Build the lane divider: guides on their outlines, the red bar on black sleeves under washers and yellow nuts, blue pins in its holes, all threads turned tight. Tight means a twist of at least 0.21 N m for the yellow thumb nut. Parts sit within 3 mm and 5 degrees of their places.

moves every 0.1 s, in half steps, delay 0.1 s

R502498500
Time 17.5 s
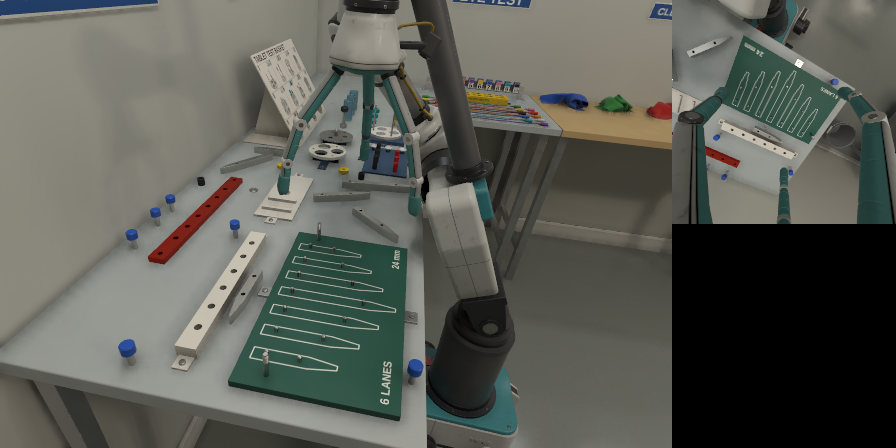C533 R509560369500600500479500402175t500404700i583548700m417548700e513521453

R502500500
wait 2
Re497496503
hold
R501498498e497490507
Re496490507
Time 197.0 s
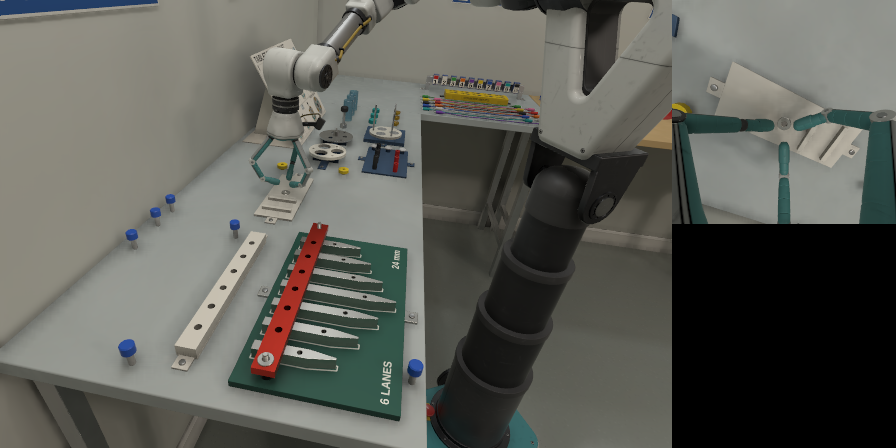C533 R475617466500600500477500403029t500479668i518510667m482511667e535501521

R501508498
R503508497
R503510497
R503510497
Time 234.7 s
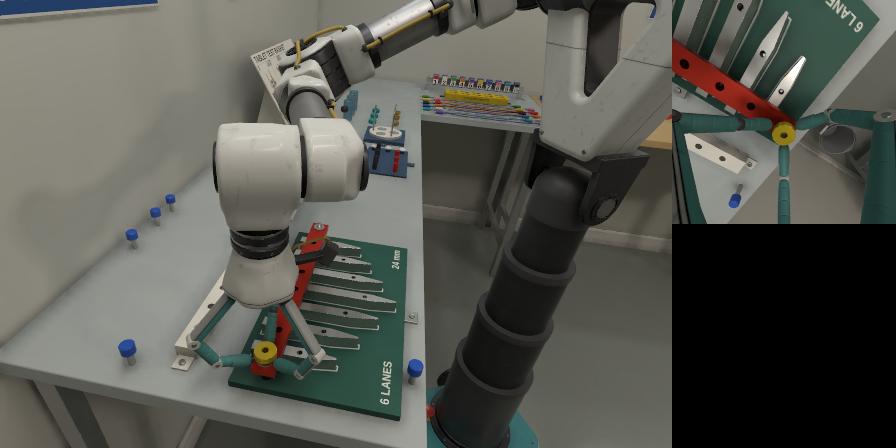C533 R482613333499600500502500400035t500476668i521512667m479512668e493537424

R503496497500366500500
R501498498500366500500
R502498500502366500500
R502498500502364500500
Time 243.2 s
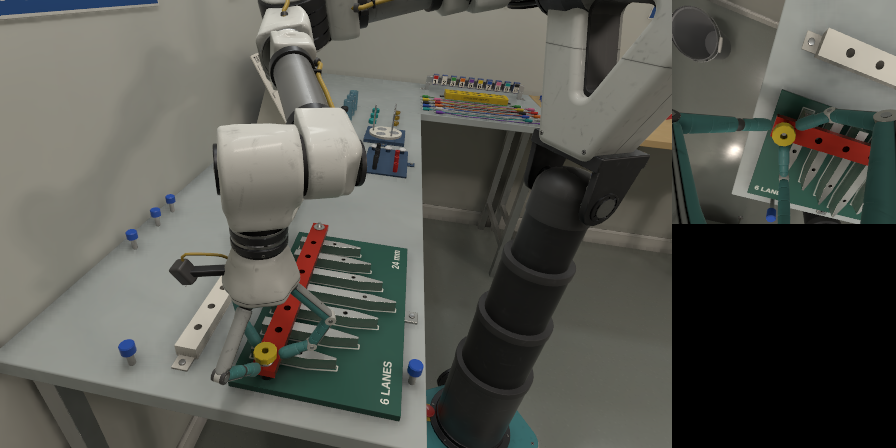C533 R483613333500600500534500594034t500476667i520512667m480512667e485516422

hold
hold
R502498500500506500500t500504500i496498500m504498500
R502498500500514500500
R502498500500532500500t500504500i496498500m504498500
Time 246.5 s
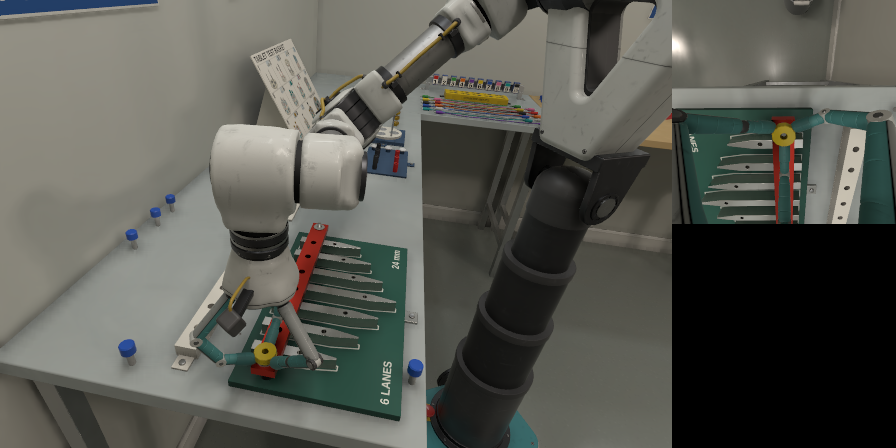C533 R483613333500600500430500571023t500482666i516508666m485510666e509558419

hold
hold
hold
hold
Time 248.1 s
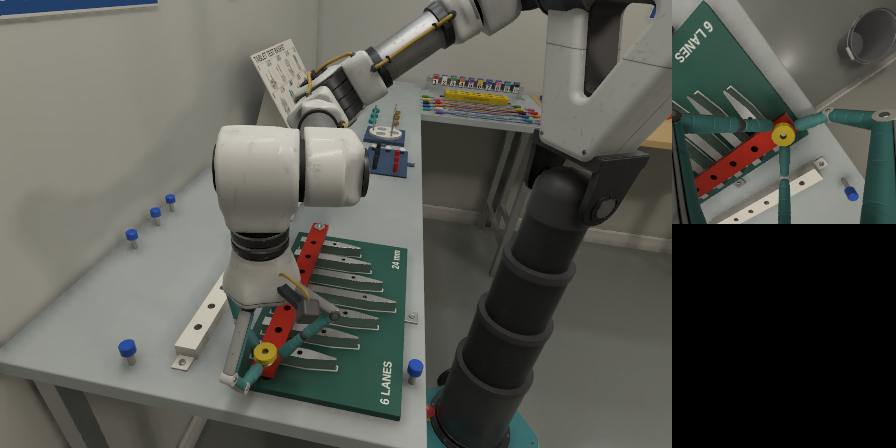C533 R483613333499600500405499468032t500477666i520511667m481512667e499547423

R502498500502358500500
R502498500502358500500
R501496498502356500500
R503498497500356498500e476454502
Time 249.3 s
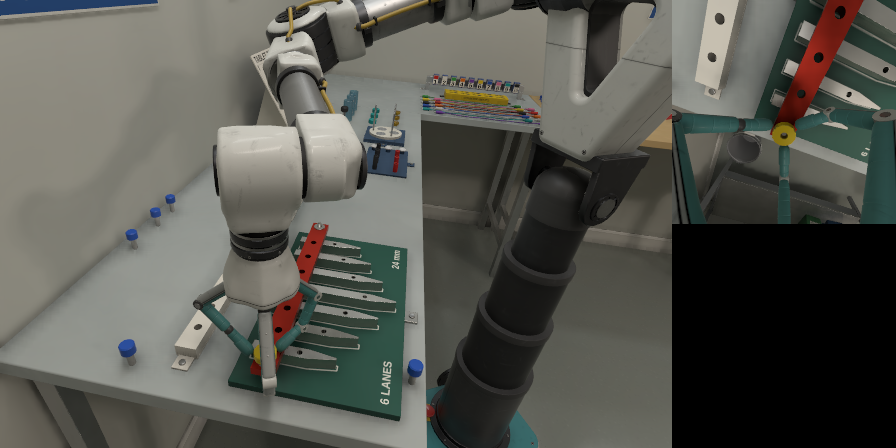C533 R483613333500600500598500480034t500476667i521511668m479512667e488525423

R504498499500444500500
hold
R501498498500492500500
hold
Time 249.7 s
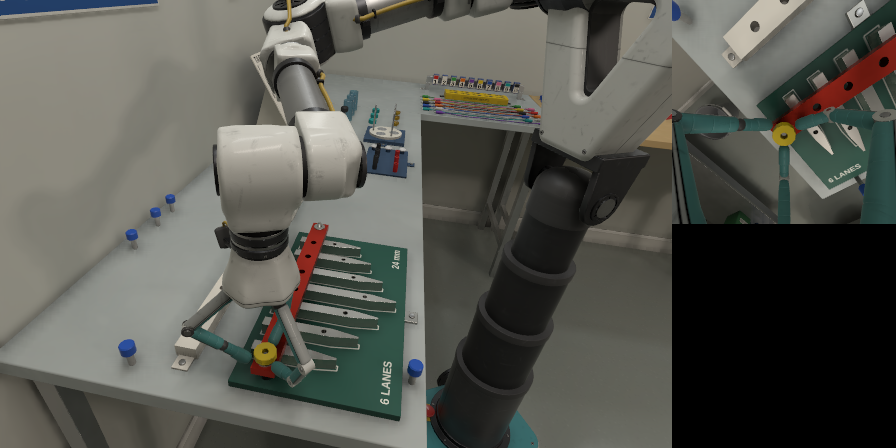C533 R483613333500600500597500522034t500476667i521511668m479512667e487522423

hold
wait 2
R504498499500506500500t500505500i495498500m504497500
R504496499500514500500
R502496500500532500500t500505500i495498500m504498500
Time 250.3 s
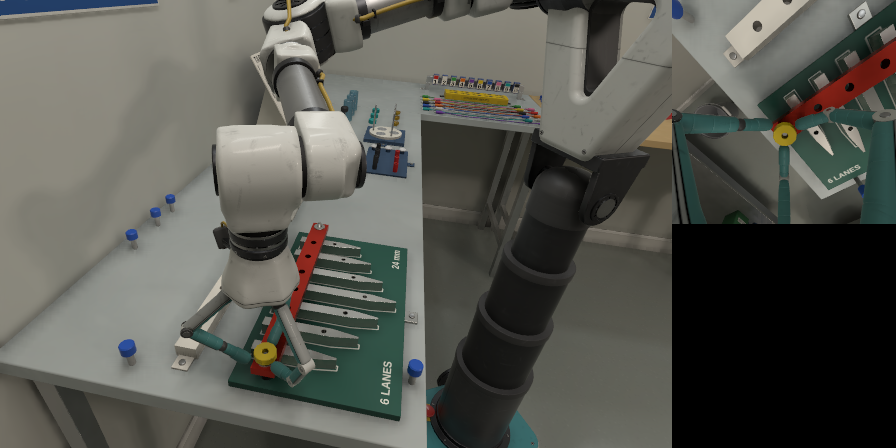C533 R483613333500600500598500522032t500478667i520511668m480512667e487522423

R502496500500552500500t500501499i498499498m501499499
R504498499500586500500t500505497i493496496m505497497
R504498499500616500500t500508495i489495493m509494494
R503498497500634500500e511528502
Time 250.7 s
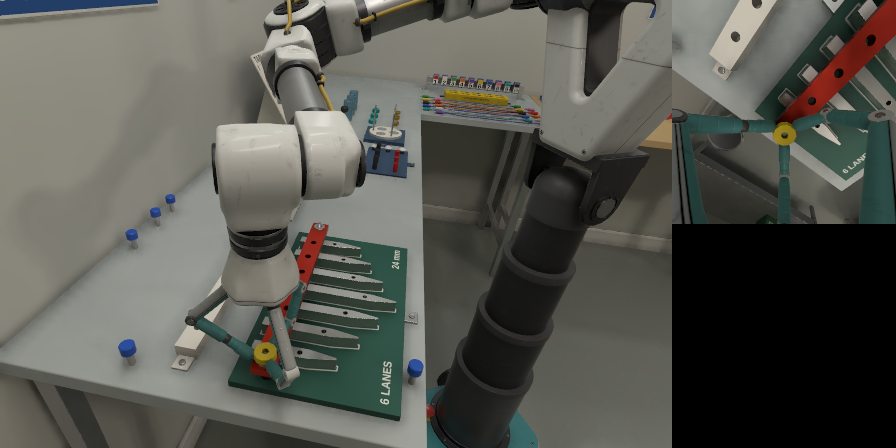C533 R483613333500600500600500493026t500481667i518509667m483510667e487524424

R504498499502640500500t500509495i487496494m509492495
R504496499502642500500t500510494i485496493m510491494
R502498500500486500500t500511494i483497492m511489493
R501498498i483500492m511487492
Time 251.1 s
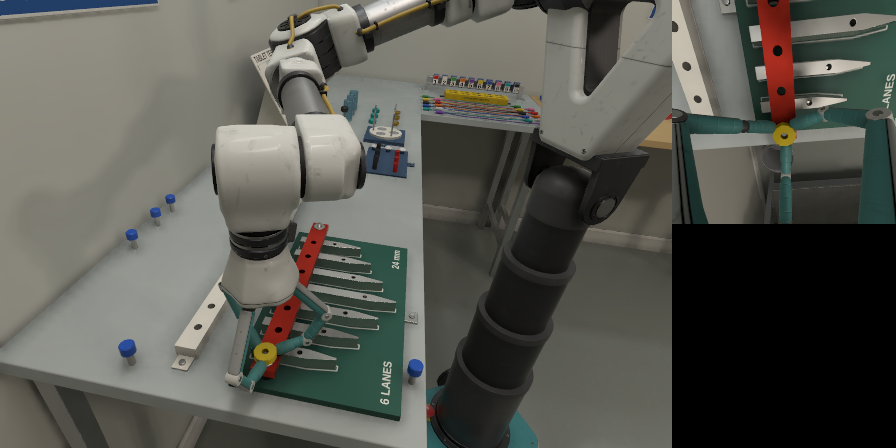C533 R483613333500600500562500422024t500482666i518504666m485512666e489530424

Rm510487493
Ri484498493m513489493
hold
hold
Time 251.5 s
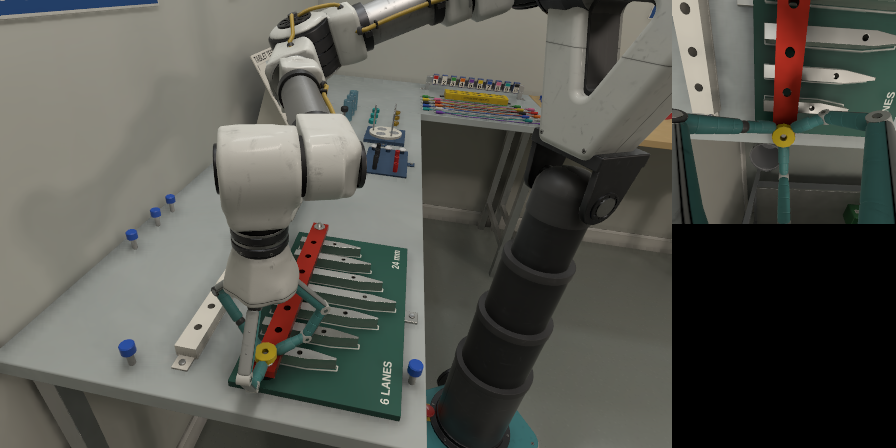C533 R483613334500600499581499441023t500482666i514508666m482510666e489528424

R501498498500500500500
hold
hold
Ri488496494m514490492
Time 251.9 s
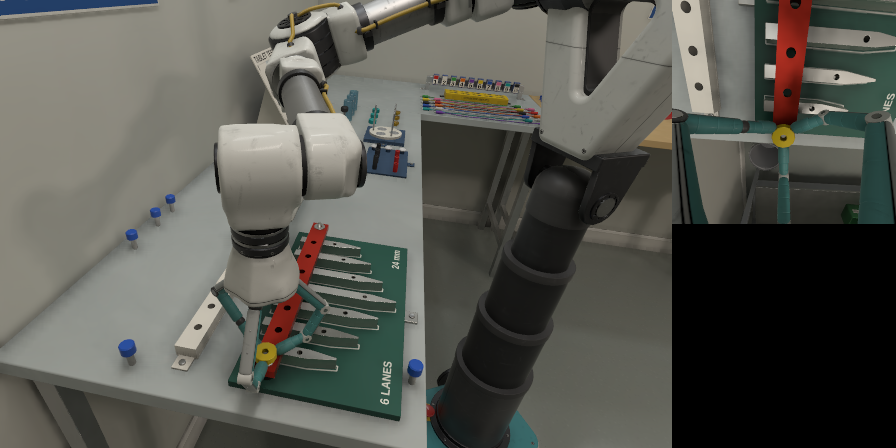C533 R483613334500600499581499441023t500482665i514508666m482510667e489528425

R501498498500500500500
hold
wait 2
R501498496502498501500t500509496i489497495m513490493
R501496494502496501500t500504498i495499498m506495497
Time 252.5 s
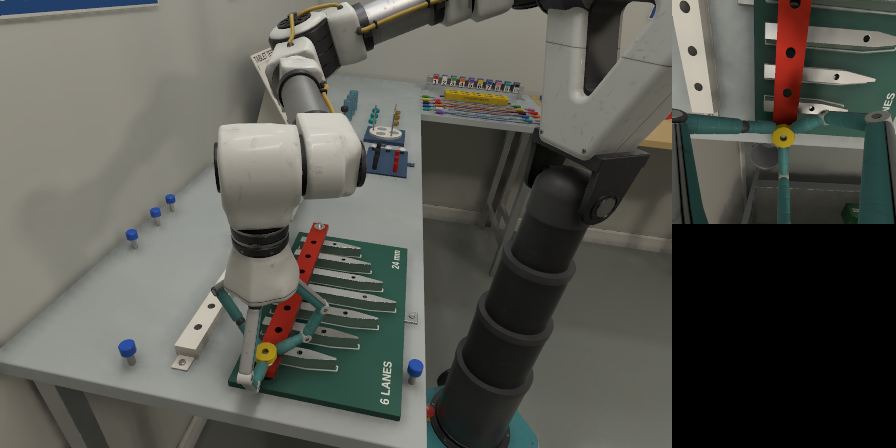C533 R483613334501600499581499441023t500483665i514508666m482510667e489528425

Rt500499500i500500501m500500501
Ri501500500m499501500
R499498496500492500500t500499499i501501499m499501500
R501498496500484500500t500499500i501501499m498501500
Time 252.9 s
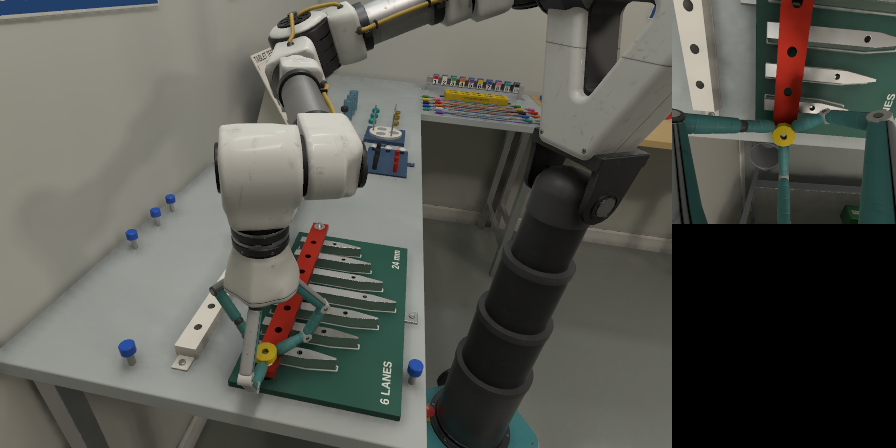C533 R483613333500600499582500442027t500480666i517509667m481511667e489528424

R501498498500468500500t500497500i502502499m497502500
R501498498502450501500t500493501i506505500m496503500
R502498500502438501500t500494501i507505500m497502500
R502498500500432500500i504503501
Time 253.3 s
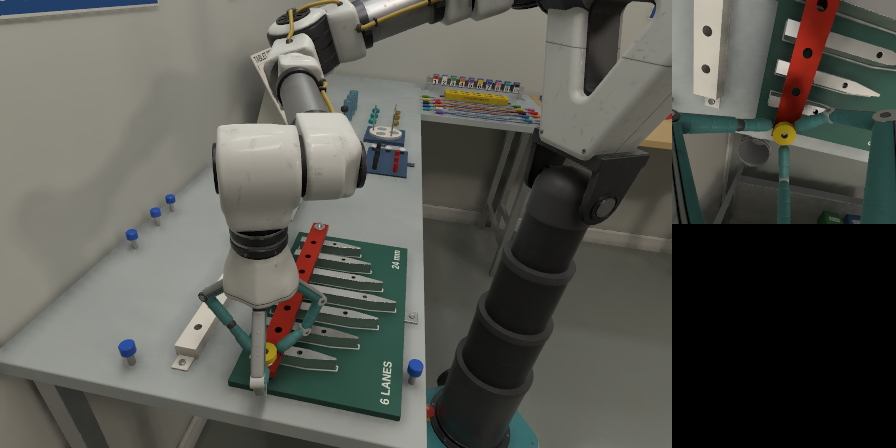C533 R483613333500600500592500462038t500475666i521513667m477513667e488527424

R502498500500430500500t500499501i501500501
R502498500500432500500
R504498499500452500500
hold
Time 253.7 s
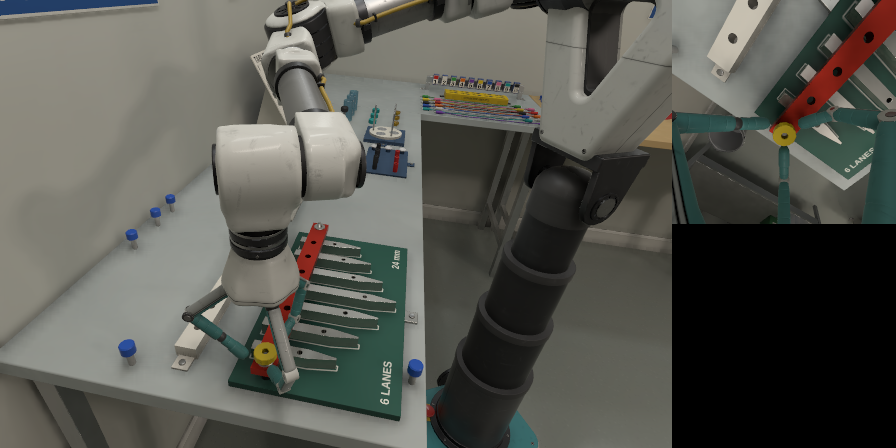C533 R483613333500600500600500502042t500473667i524514668m477514667e487524423

R502498500
hold
hold
hold
R502496500t500503500i497499500m502499500
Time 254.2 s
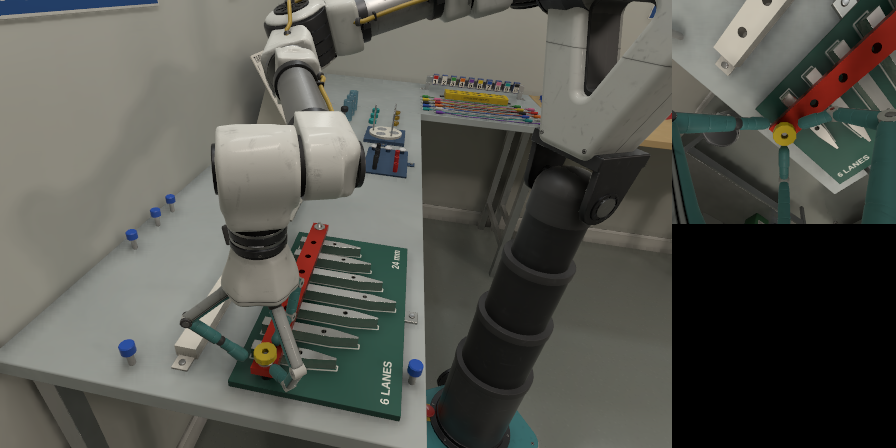C533 R482613333500600499600500508041t500473668i524514668m477514667e487523423

R504494499t500508500i493496500m507496500
Rt500512500i490494500m510494500
Rt500505498i495497498m505497498
Rt500501500i499499500m501500500
R502498500500502500500t500508495i491495494m509495495
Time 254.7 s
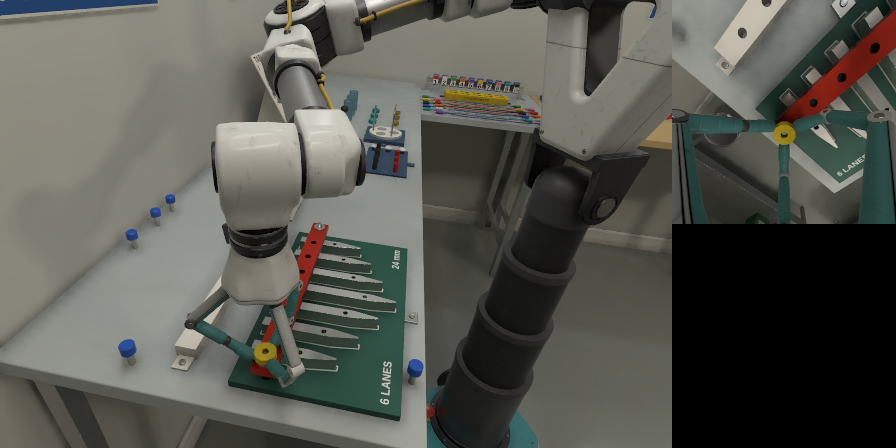C533 R483613333500600500600500508026t500481667i517510668m483510667e487523424

R502498500500504502500t500516491i482490489m517490490
R502498500500506502500t500519487i478487485m522487486
R504496499500510500500t500518489
R504494499500516500500i479488487
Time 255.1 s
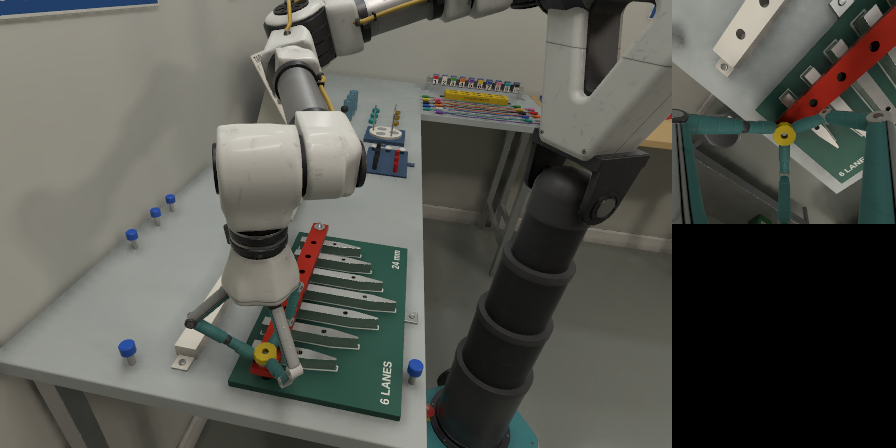C533 R482613333500600500600500505022t500483665i516509666m485510666e487523424

R504494499500528500500t500517490m520487487
R504494499500540500500
R504494499500546500500e502506500
R504494499500548500500
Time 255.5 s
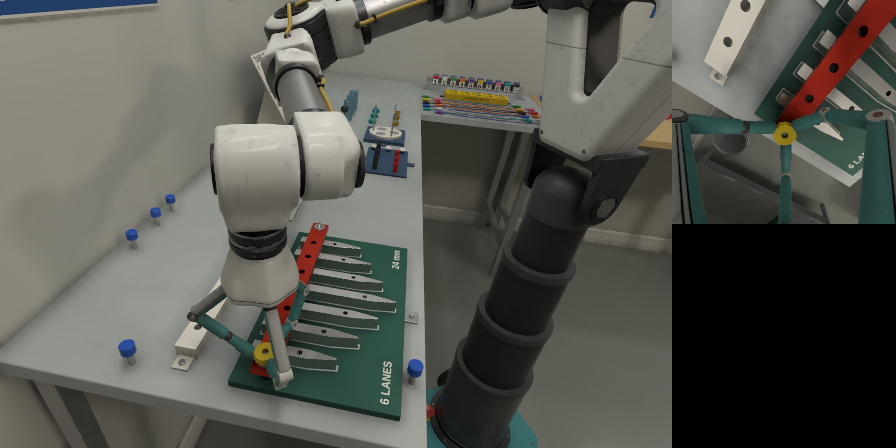C533 R482613333501600500599499488022t500483666i517507666m487511666e488525424

R504494499500550502500i476492487m517484487
R504494501500550502500
R504494501500540502500
R504494501498530500500i475494487m516482487
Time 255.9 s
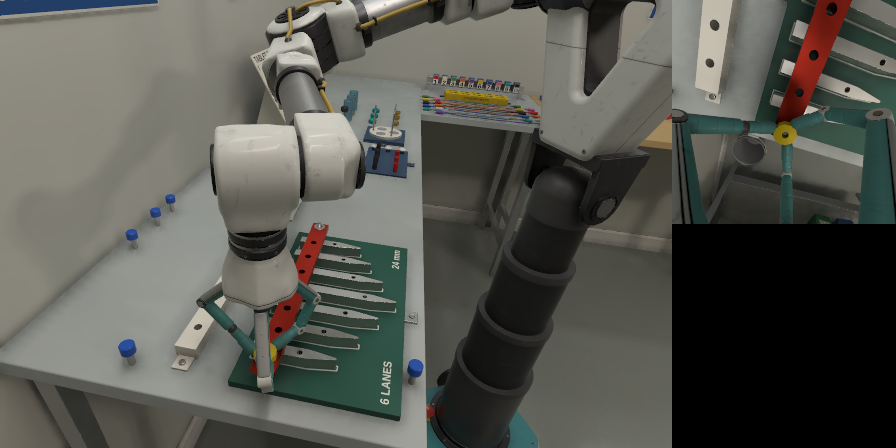C533 R482613333500600500592500461023t500483666i518506666m488512666e488526424

R504494499498522500500
R504494501498520500500
R504494499500518500500i474495487m515481487
R504498499500496500500
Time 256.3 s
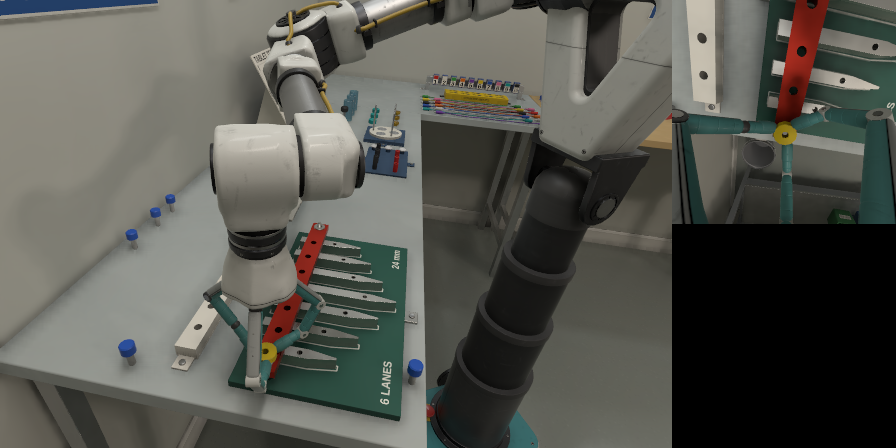C533 R482613333500600500586499449023t500483666i518506666m488512666e489527424

hold
hold
Rm515481486
hold
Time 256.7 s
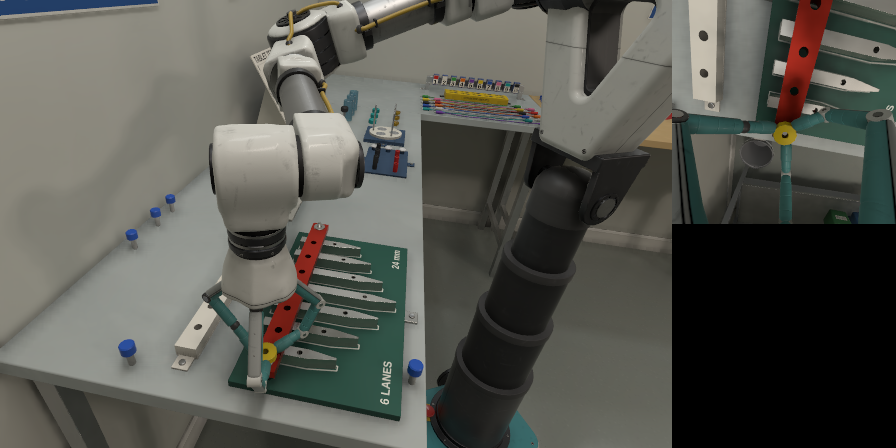C533 R482613333501600500588499453022t500483666i517507666m487511666e489527424

Rt500517491i474495486m515480486
R502496500500504502500
R502496500500506502500
R502498500500508500500
R502498500500508500500
hold
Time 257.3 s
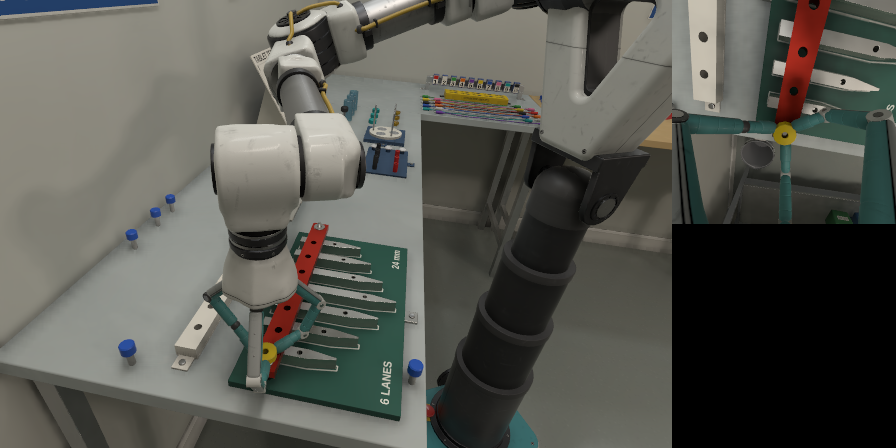C533 R482613333500600500587500451022t500483666i517508666m486511666e489527424

hold
R504496499500504500500
R502498500500500500500i474496486m515479486
hold
hold
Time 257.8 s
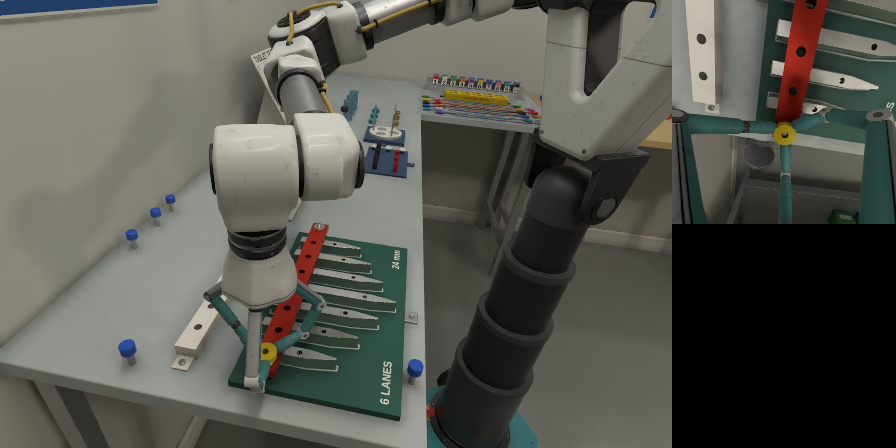C533 R482613333501600500587499450022t500483666i517508666m486511666e489527424

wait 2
Rt500508496i486497494m509490494
Rt500499500i499500500m501500500
Ri500500501m500500501
Rt500499500i500501500m499500500
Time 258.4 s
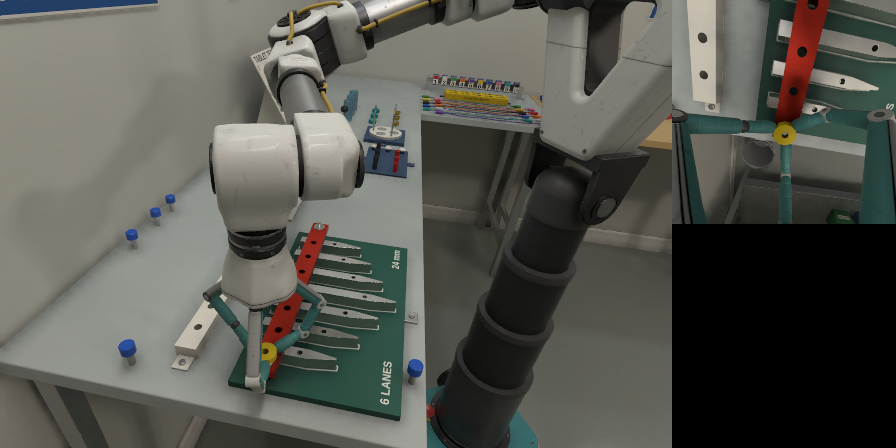C533 R482613333501600500587499451025t500482666i518508667m486512667e489527424

Rt500498500i500502500m498499500
Rt500498500i501502500m498500500
Rt500496499i502503499m496500499
Rt500498499i502502499
Rt500499500m497501500
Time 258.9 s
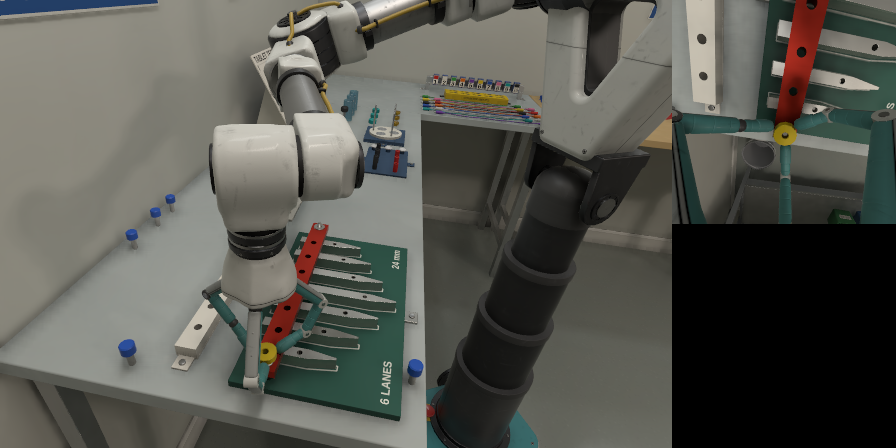C533 R482613333501600500587499450032t500478666i520511667m482512667e489528424

Rt500499502i500500501m498500501
Ri500500501
Ri500501501
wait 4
R503486497
R503464497
